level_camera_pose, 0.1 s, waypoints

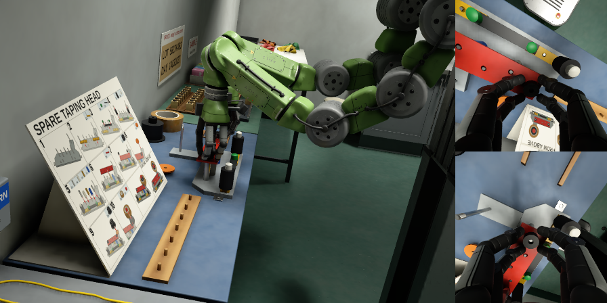R 27 433 1297, 1 100 0, 94 -1 35, 20, tips 18 -18 147, 18 18 146, -18 18 146, -18 -18 147. L 6 434 1123, 0 100 0, 33 0 -94, 20, tips 19 18 147, 18 -18 146, -18 -18 147, -18 18 146. Base. Camera 525, 5 35 93, 99 -13 0
R507608574501600500594499535020t500500500i500500500m500500500r500500500 L502608531500600500533500406020t500500500i500500500m500500500r500500500 B500500500

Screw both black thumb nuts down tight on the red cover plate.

R507608574500600500532500595020 L502608531500600500594500466021i500499500
